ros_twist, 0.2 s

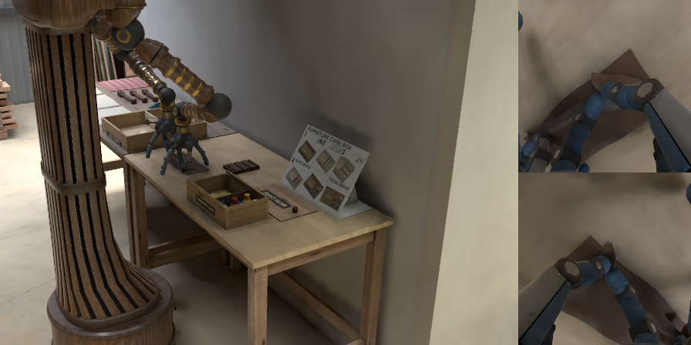R 407 -31 878, 0 0 -100, 0 100 0, 0, tips 0 -5 179, 116 0 177, 0 15 178, -115 0 177. L 410 141 904, 0 0 -100, -1 100 0, 1, tips 0 8 177, 116 0 177, 0 -12 178, -116 0 177. Base. Camera -839 -2602 2045, 50 77 -39, 84 -54 1

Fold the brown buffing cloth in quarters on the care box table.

right_twist: {linear: {x: 0.000, y: 0.000, z: 0.000}, angular: {x: 0.00, y: 0.00, z: 0.00}}
right_gripper: {position: 0.000}
right_thumb: {thumb_x: 0.000, thumb_y: 0.000, thumb_z: 0.000}
right_index: {index_x: 0.000, index_y: 0.000, index_z: 0.000}
right_middle: {middle_x: 0.000, middle_y: 0.000, middle_z: 0.000}
right_ring: {ring_x: 0.000, ring_y: 0.000, ring_z: 0.000}
left_twist: {linear: {x: 0.006, y: -0.031, z: -0.045}, angular: {x: 0.00, y: 0.00, z: 0.00}}
left_gripper: {position: 0.000}
left_thumb: {thumb_x: 0.000, thumb_y: 0.000, thumb_z: 0.000}
left_index: {index_x: 0.000, index_y: 0.000, index_z: 0.000}
left_middle: {middle_x: 0.000, middle_y: 0.000, middle_z: 0.000}
left_ring: {ring_x: 0.000, ring_y: 0.000, ring_z: 0.000}
cmd_vel: {linear: {x: 0.000, y: 0.000}, angular: {z: 0.00}}
